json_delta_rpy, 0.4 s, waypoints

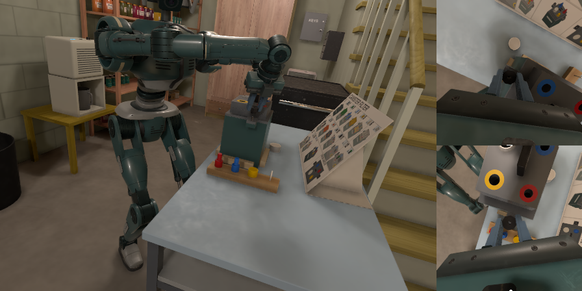R 474 84 232, -38 22 -90, 49 87 1, 27. L 359 277 208, 17 17 -97, 72 -69 0, 27. Base. Camera 1000 -583 433, -65 65 -39, 66 74 13

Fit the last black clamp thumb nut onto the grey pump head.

{"right": {"position": {"x": 0.0, "y": 0.2, "z": -12.2}, "rotation": {"roll": -0.5, "pitch": 0.2, "yaw": 0.0}, "grip": 0.17}, "left": {"position": {"x": 0.3, "y": 0.5, "z": 0.7}, "rotation": {"roll": 0.1, "pitch": -0.1, "yaw": 0.0}, "grip": 0.16}}
